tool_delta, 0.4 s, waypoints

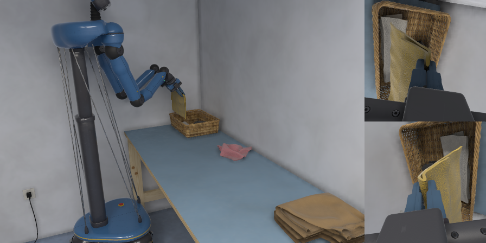R -22 467 2361, 55 81 21, -75 59 -29, 10. L -111 468 2591, 55 81 21, 76 -59 29, 5. Base. Camera 788, -1 28 96, 100 5 0

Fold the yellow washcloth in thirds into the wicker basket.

R500486510496500500496 L500513508503499500499 B500500500
